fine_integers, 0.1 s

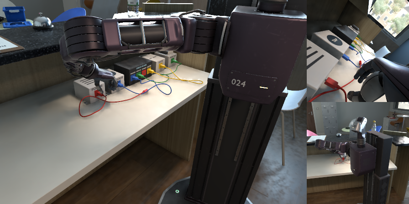R 26 -519 831, -19 0 -98, -90 39 17, 27, tips 13 19 104, 17 59 105, 3 59 105, -11 59 102, -23 61 92. Base. Camera 712 -46 1257, -80 -31 -51, -38 92 4
2641,-51905,83132,16388,-24856,-1495,2725,1274,1931,10447,1743,5925,10508,345,5908,10529,-1075,5931,10193,-2315,6079,9182,0,0,0

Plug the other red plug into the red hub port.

3099,-50042,83467,14592,-26446,-1277,2714,1301,1923,10453,1755,5887,10480,347,5974,10489,-1073,5948,10190,-2341,6138,9199,-1,-1,2
